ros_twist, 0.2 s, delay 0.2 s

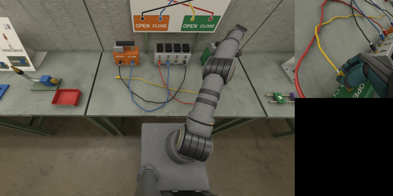R 540 -262 56, 12 -47 -87, -5 87 -48, 9, tips 14 30 103, 17 52 104, 3 51 104. Base. Head 0 62. Camera 4 158 617, 47 0 -88, 0 -100 0

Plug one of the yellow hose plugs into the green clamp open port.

twist: {linear: {x: 0.003, y: -0.001, z: -0.002}, angular: {x: 0.00, y: 0.00, z: 0.00}}
gripper: {position: 0.000}
thumb: {thumb_x: -0.005, thumb_y: 0.001, thumb_z: -0.001}
index: {index_x: 0.000, index_y: 0.000, index_z: 0.000}
middle: {middle_x: 0.002, middle_y: -0.006, middle_z: -0.003}
cmd_vel: {linear: {x: 0.000, y: 0.000}, angular: {z: 0.00}}
head: {pan: 0.00, tilt: 0.00}
